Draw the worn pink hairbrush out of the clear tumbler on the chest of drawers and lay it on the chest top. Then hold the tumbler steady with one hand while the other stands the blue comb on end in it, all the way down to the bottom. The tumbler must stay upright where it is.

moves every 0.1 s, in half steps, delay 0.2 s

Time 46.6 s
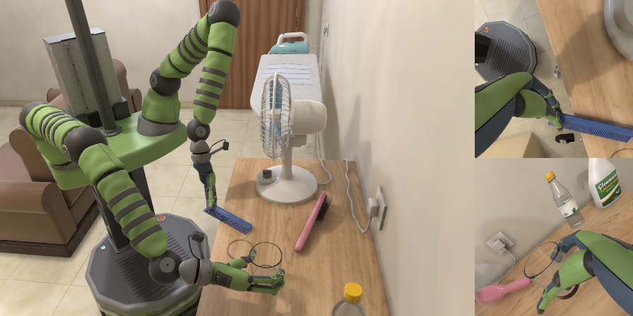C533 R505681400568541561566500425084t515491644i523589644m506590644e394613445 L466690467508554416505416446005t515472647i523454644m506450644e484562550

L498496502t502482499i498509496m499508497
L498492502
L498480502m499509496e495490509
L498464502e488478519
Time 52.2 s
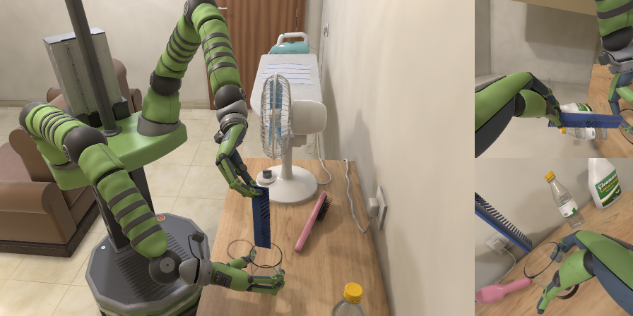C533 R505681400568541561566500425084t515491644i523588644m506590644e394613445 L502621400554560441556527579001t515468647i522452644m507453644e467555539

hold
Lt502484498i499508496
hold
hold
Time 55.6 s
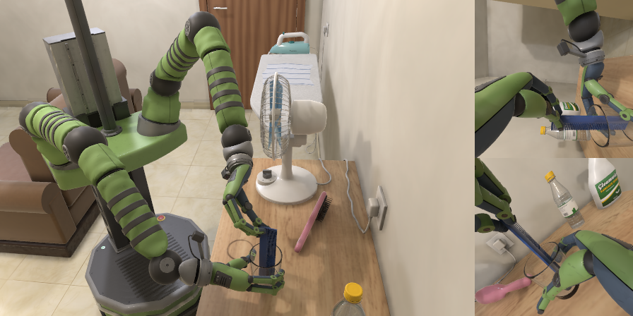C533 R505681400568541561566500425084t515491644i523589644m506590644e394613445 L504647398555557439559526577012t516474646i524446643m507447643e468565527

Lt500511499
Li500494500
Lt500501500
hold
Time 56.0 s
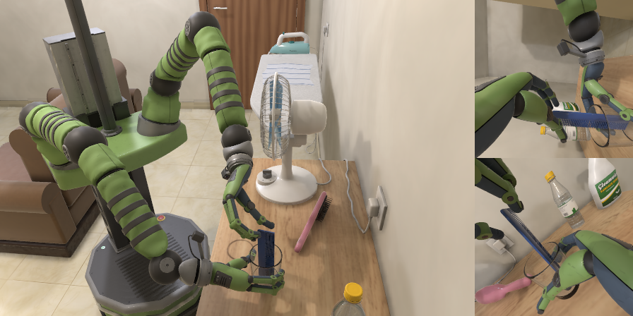C533 R505681400568541561566500425084t515491644i523589644m506590644e394613445 L504647398555557439559526577053t515494646i523426644m506426644e468565527

hold
hold
hold
hold
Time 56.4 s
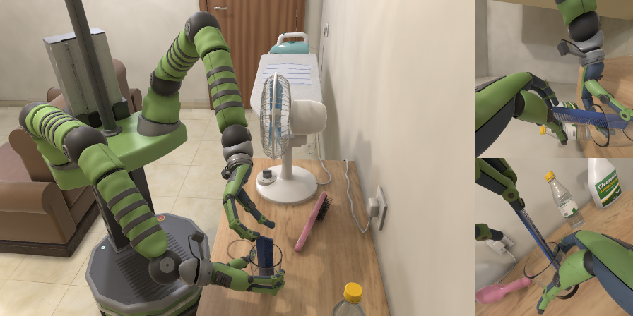C533 R505681400568541561566500425084t515491644i523589644m506590644e394613445 L504647398555557439559526577055t515494646i523424644m506424644e468565527

L498496504
L495496505
L493490509
L488484515
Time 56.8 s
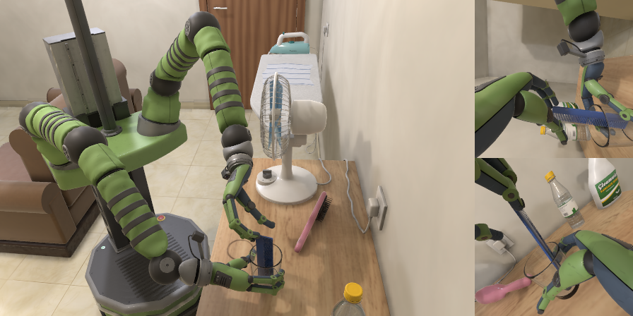C533 R505681400568541561566500425084t515491644i523588644m506590644e394613445 L504647398555557439559526577055t515494646i523424644m506424644e468565527

L481474522
L472466531e477466521
L463454538
L456442547
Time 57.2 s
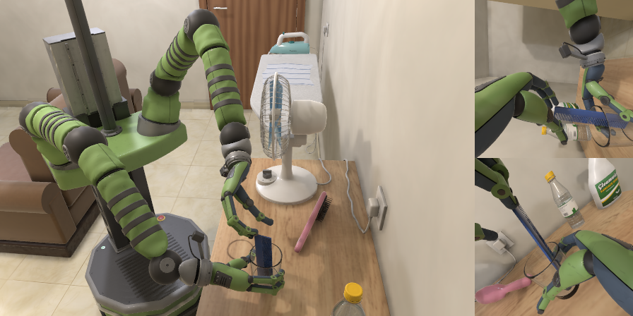C533 R505681400568541561566500425084t515491644i523588644m506590644e394613445 L502645399555557439559526577055t515494646i523424644m506424644e467563528

L451428556
L444416564
L442412565
L444416564
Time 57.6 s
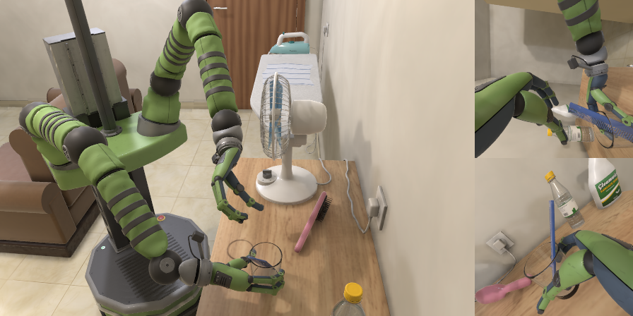C533 R505681400568541561566500425084t515491644i523588644m506590644e394613445 L497637406555557439559526577055t515494646i523424644m506424644e462555534

L451428552
L463444540
L475464527
L486480516
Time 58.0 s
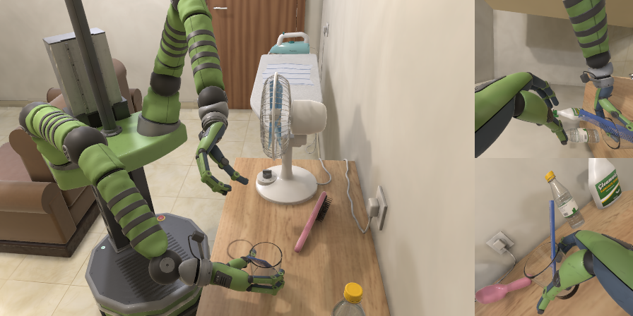C533 R505681400568541561566500425084t515491644i523589644m506590644e394613445 L488624415555557439559526577055t515494646i523424644m506424644e457545546

hold
hold
hold
hold
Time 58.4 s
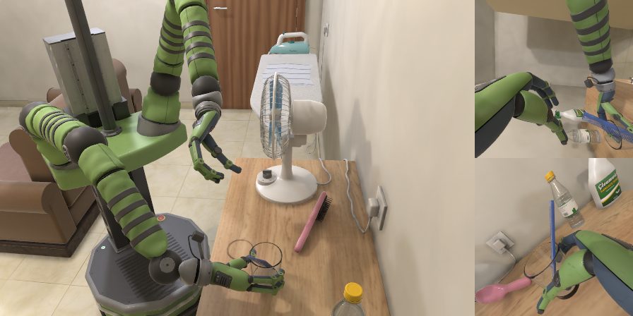C533 R505681400568541561566500425084t515491644i523588644m506590644e394613445 L485620418555557439559526577055t515494646i523424644m506424644e455542551

Rt500505501i500494500m499498500
Rt501500500i500499500m500499500
Rt500499502i500501500m500501500
Rt501503502i500502500m500502500
Rt500499500i500502500m500503500
Ri500503500m500503500
Rt500488498i500511500m500510500
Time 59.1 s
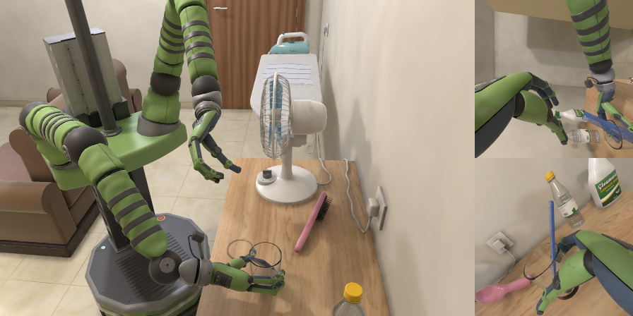C533 R505681400568541561566500425086t515490645i523590644m506591644e394613445 L485620418555557439558526577055t515494646i523424644m506424644e455542551

Rt500482496i500516500m500514500
Rt500485496i500516499m500515499
Rt500492497m500509499
hold
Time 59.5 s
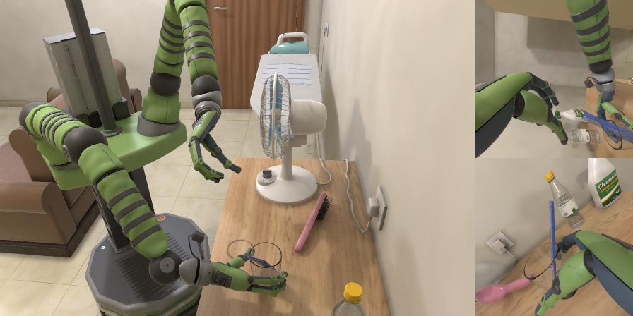C533 R505681400568541561566500425113t515477643i523604644m506604645e394613445 L485620418555557439558526577055t515494646i523424644m506424644e455542551

Ri500501500
hold
hold
hold
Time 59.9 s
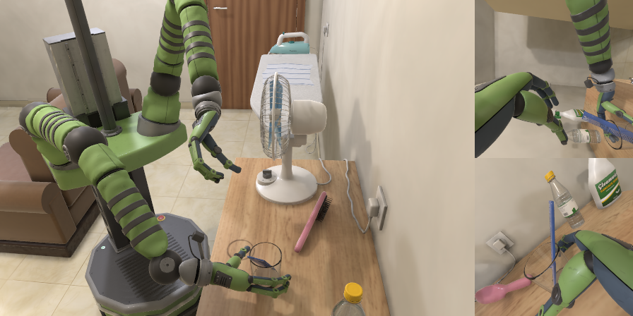C533 R505681400568541561566500425118t515472641i523610643m506610644e394613445 L485620418555557439558526577055t515494646i523424644m506424644e455542551

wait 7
R496496500
hold
R490494497
R487490492
R478486485
R470482478
R463478471
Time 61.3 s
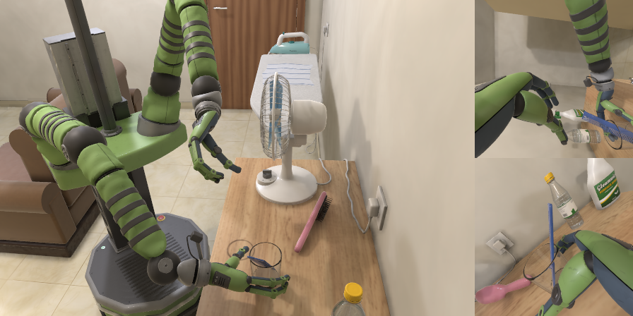C533 R504680399568541561566500425118t515472641i523610643m506610644e393613445 L485620418555557439559526577055t515494646i523424644m506424644e455542551

R456474464
R447468457
R440462450
R434460446
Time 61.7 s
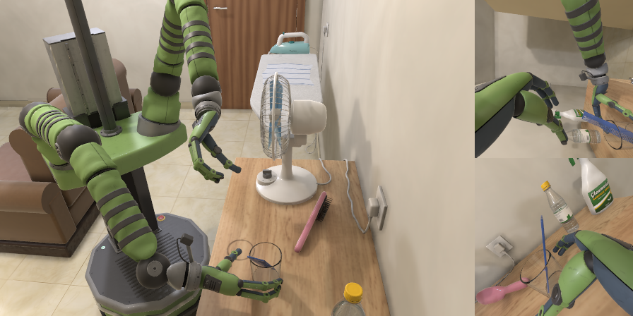C533 R498676393568541561566500425118t515472641i523610643m506610644e390610442 L485620418555557439559526577055t515494646i523424644m506424644e455542551

R434460446
R443464453
R456472464
R470480478
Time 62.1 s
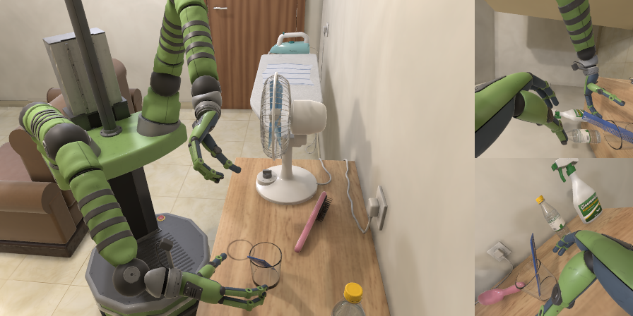C533 R489671386568541561566500425118t515472641i523610643m506611644e386607440 L485620418555557439559526577055t515494646i523424644m506424644e455542551

R485488490
R492494497
hold
hold
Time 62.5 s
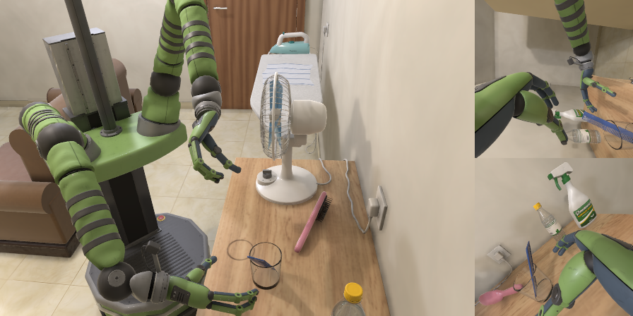C533 R485668382568541561566500425118t515472641i523610643m506611644e383606438 L485620418555557439559526577055t515494646i523424644m506424644e455542551

hold
hold
hold
hold
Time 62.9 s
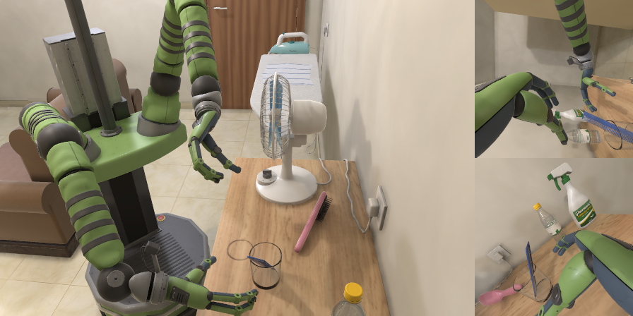C533 R485668382568541561566500425118t515472641i523610643m506611644e382606438 L485620418555557439559526577055t515494646i523424644m506424644e455542551

hold
hold
hold
hold
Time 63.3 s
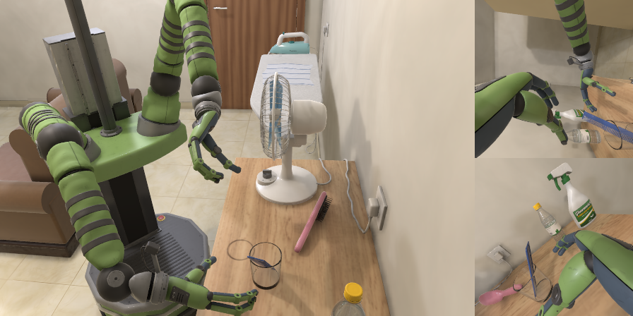C533 R485668382568541561566500425118t515472641i523610643m506611644e382606438 L485620418555557439559526577055t515494646i523424644m506424644e455542551

hold
hold
hold
hold
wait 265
done
